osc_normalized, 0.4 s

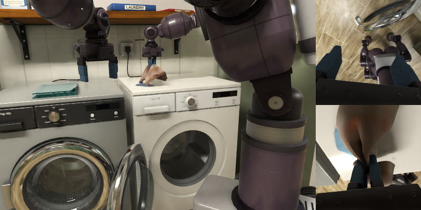R 652 -432 950, 0 0 -100, -72 -70 0, 9. L 550 93 965, 1 0 -100, -34 -94 -1, 94. Camera 19 667 1056, 47 -85 -25, -88 -48 -3

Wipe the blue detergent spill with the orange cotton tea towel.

[0.194, 0.204, 0.014, 0.001, 0.005, 0.011, 0.91, 0.000, 0.000, 0.000, 0.000, 0.000, 0.000, -1.00]
